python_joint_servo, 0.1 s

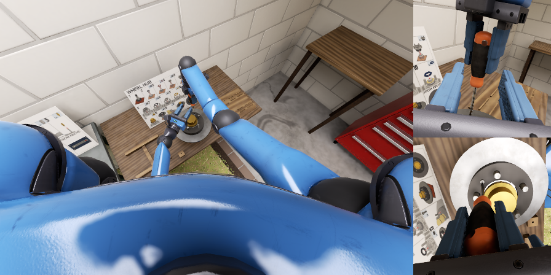R joints -33 52 46 0 -98 -96, 607 129 271, 0 0 -100, -78 -63 0, 33. L joints 4 -17 106 91 -24 89, 534 156 279, 94 -35 -1, -35 -94 0, 46. Torso joints 823. Base. Camera 89 5 917, 40 3 -92, 8 -100 0
right.servo_j([-0.581, 0.911, 0.804, -0.005, -1.714, -1.668])
right.gripper.move(0.033)
left.servo_j([0.070, -0.300, 1.859, 1.586, -0.423, 1.549])
left.gripper.move(0.046)
torso.move(0.823)
base.move(0.000, 0.000, 0.000)

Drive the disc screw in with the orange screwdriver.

right.servo_j([-0.579, 0.911, 0.791, -0.005, -1.702, -1.674])
right.gripper.move(0.000)
